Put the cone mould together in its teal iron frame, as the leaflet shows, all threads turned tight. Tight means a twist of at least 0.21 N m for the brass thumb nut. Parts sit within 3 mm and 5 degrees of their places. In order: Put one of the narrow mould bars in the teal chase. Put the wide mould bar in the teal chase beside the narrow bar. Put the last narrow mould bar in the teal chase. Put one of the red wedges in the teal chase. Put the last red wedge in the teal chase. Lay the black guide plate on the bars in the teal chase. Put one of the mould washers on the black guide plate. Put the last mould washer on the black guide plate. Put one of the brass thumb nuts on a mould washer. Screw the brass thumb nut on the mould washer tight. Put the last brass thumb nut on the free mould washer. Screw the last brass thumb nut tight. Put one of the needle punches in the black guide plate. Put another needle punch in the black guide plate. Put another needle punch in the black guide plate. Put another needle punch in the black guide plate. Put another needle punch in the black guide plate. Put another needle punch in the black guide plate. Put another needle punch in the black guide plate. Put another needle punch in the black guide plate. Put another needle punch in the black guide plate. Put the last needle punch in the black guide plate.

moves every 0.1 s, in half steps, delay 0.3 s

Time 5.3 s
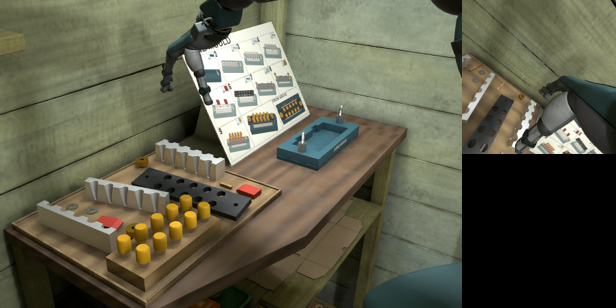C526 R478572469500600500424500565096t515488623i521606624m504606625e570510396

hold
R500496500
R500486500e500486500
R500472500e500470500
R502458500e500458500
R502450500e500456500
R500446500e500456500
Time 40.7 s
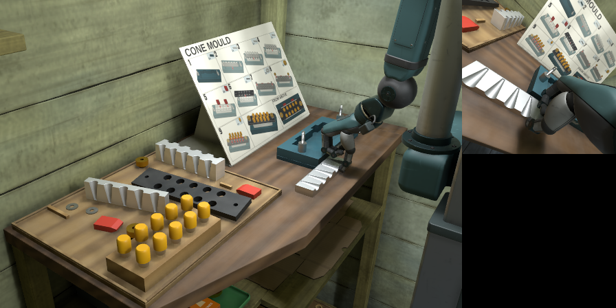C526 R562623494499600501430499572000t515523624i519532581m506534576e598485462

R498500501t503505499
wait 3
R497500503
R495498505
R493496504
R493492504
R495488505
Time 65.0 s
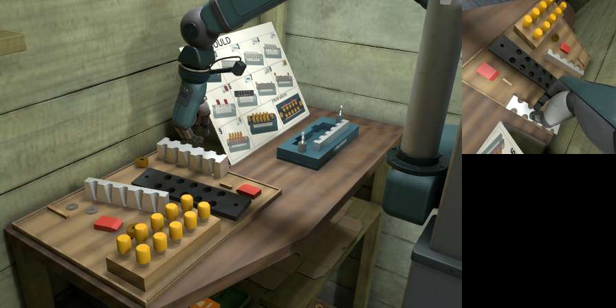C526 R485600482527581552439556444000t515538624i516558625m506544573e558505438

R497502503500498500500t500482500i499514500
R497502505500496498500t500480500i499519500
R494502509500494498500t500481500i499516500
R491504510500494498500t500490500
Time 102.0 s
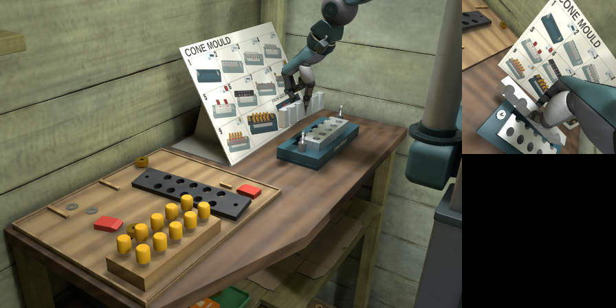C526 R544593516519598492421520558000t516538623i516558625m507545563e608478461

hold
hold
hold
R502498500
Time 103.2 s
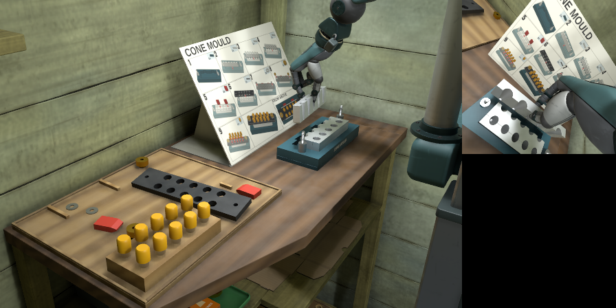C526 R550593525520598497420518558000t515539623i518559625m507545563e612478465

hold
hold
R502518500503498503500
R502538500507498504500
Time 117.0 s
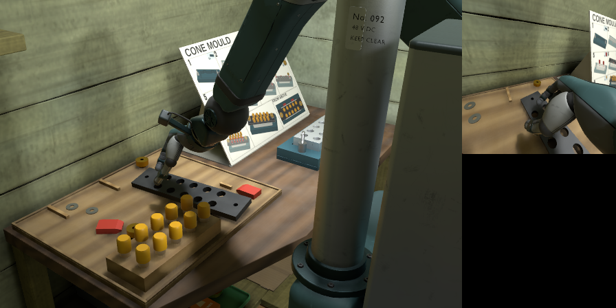C526 R464611458447584493488500599025t515519624i515575625m506544574e535498394

B446500501
B443500501
B446500501
B455500501
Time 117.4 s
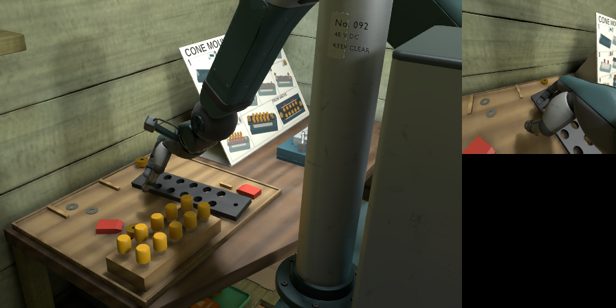C526 R458611449447584493487500599025t515519624i515575625m506544574e528498385

B468500500
B484500500
hold
hold
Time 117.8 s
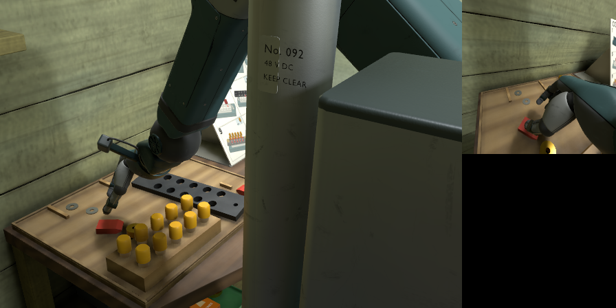C526 R444610430447584493487500599025t515519624i515575625m506544574e516498367

hold
R499498498
hold
hold
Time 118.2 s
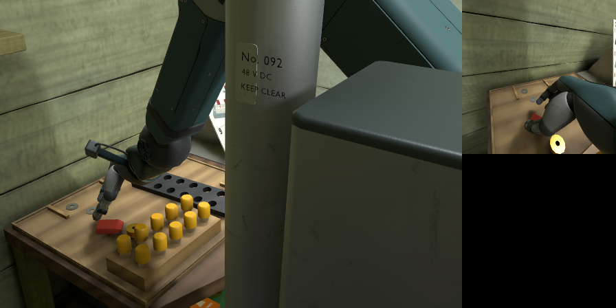C526 R443611427447584493487500599025t515519624i515575625m506544574e513498364

hold
R499516504501504504500
R498534508500506510500
R499544506500506508500
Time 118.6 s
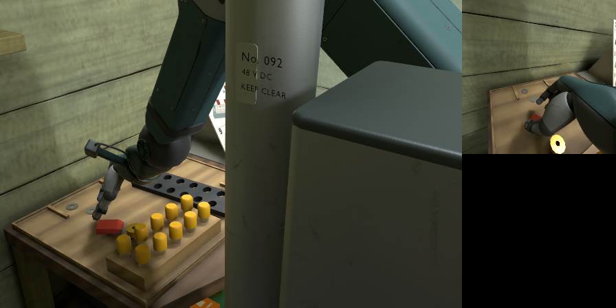C526 R442610427447584493487500599025t515519624i515575625m506544574e513498364

R500542502
R502534500
R502526500
R500514500
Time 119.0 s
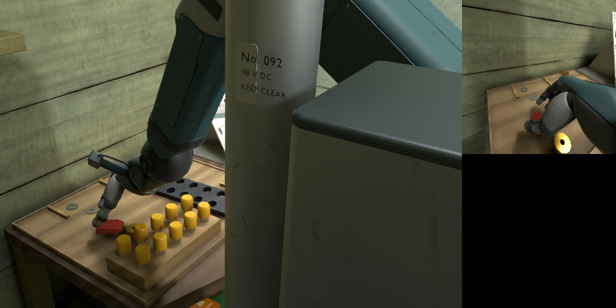C526 R442616428443582495490500600025t515519624i515575625m506544574e511502366

hold
hold
hold
hold
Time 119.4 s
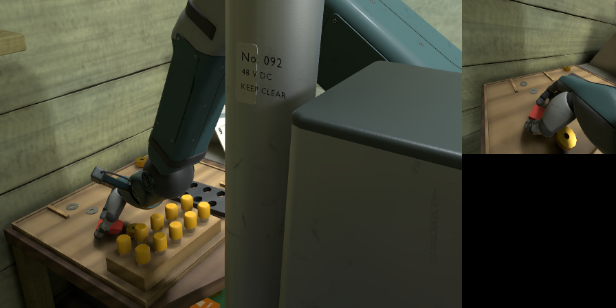C526 R442621428443582495491500600025t515519624i515575625m506544574e509506368

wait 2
Rt499504500i500496500
Rt500504500
Ri500496500
Rt500504500i500496500
Rt500504500i500496500
Rt500499500i500498500
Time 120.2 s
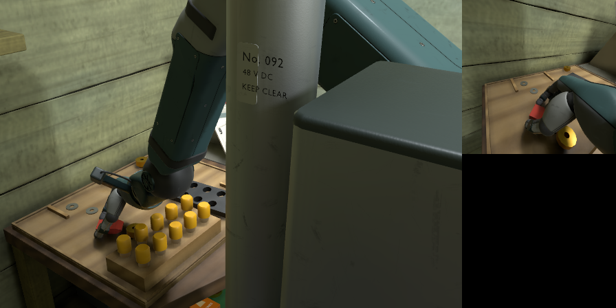C526 R442621428443582495490500600022t515521624i515572625m506544574e509506368

Rt500503499i500497499m500500499
Rt500505499i500496499m500500497
R501502502t500506499
Rm500500497
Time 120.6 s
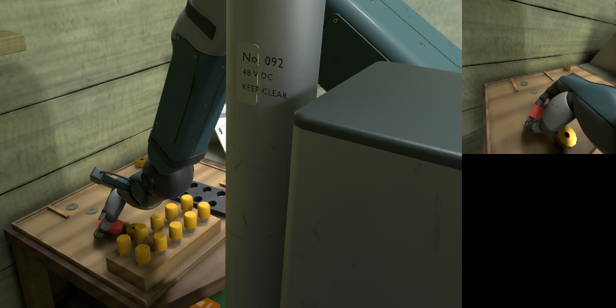C526 R442621428443582495490500600020t515522624i515569625m506544574e509506368

Ri501498500m500500497
Rm500500497
R500500502501496494500t499505500i500498500m500500497
R498498501504486482500m500500497
R497498503506480475500i500497499
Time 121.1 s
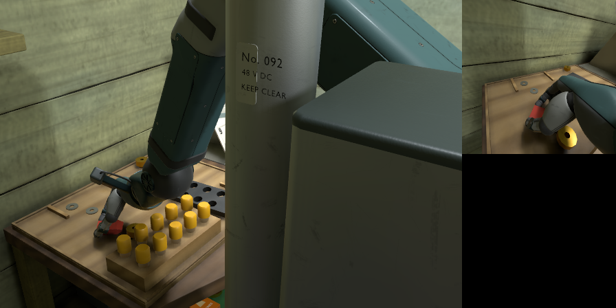C526 R442622428443582495490500600017t516523624i515566625m506544570e509506368

R497498503505478472500t498505499i500496499
R496498501506476475500
R496500501506474475500t497505499
R496500501508474475500
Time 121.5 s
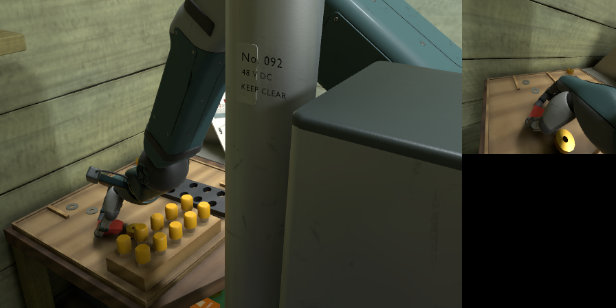C526 R442621428452587492482499598016t517524624i515566625m506544566e510505368

R496500499509472478500
R496500499509472480500
R496500499509472480500
R496500499511470480500
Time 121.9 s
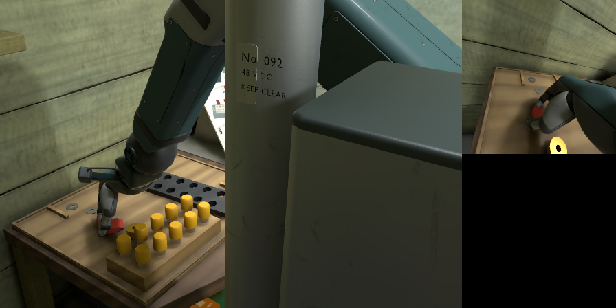C526 R441621428470595489465500593015t517525624i515566625m506544566e509505367

R495500497512470482500
R495500497512470482500
R497500497512470484500t499503500i501497500m500500501
R497500497514472485500
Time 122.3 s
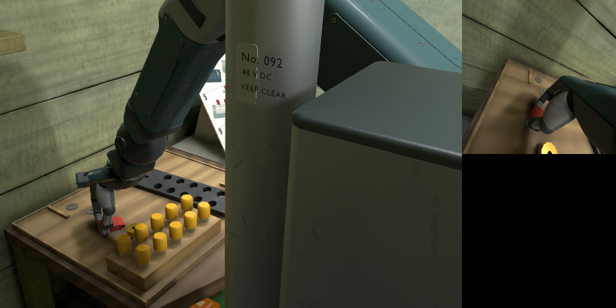C526 R441621429487599492446500584015t516525624i515566625m506544566e509506367

R497500497516470485500t499503499
R497500497516470485500m500500501
R497500495515472487500
R497500495517472488500
